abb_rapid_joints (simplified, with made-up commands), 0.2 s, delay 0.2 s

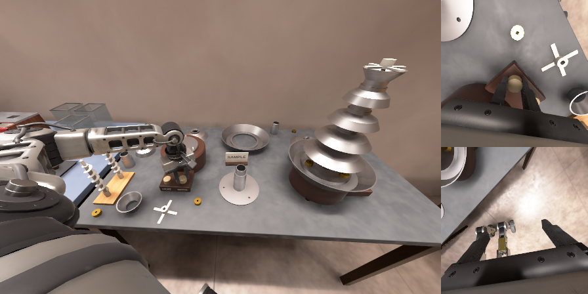R joints 128 66 -111 109 -71 98 -138, 387 -309 307, 0 0 -100, 0 -100 0, 110. L joints 38 76 -54 110 -106 81 -83, 363 375 64, 0 0 -100, -90 43 0, 28. Torso joints 354. Base. Head 31 38. Camera 113 45 520, 67 41 -61, 52 -85 0
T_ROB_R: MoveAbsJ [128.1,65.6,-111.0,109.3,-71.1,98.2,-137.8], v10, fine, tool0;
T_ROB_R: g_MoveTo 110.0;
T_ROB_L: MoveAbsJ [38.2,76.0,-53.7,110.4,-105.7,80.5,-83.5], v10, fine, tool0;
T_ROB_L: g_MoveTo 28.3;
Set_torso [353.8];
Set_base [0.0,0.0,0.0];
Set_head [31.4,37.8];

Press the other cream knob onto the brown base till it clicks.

T_ROB_L: MoveAbsJ [37.8,75.8,-53.9,110.1,-106.1,80.0,-83.5], v10, fine, tool0;
T_ROB_L: g_MoveTo 0.0;
